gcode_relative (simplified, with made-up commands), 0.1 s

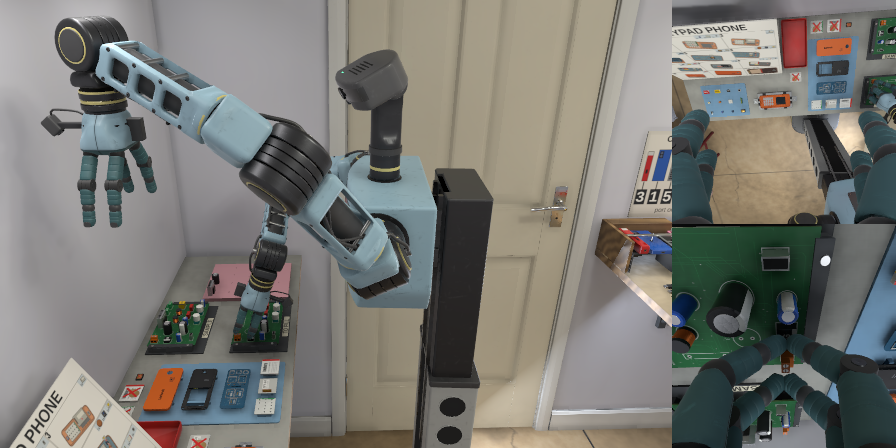R 390 -79 36, 35 6 -93, -8 100 3, 0, tips 18 -5 131, 19 10 131, -19 6 131, -19 -6 131. L 454 297 534, 0 0 -100, 0 -100 0, 112, tips 19 66 131, 19 -66 131, -19 -66 131, -19 66 131. Base. Camera 103 998 813, 4 -91 -41, -100 -5 0

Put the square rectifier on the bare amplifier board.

T1 G91 G1 X0.0 Y0.0 Z0.0 A0.0 B0.0 C0.0 S5.3
T1 M100 (thumb) 0.0 -10.0 1.0
T1 M100 (index) 0.0 10.0 2.0
T1 M100 (middle) 0.0 11.0 2.0
T1 M100 (ring) 0.0 -10.0 2.0
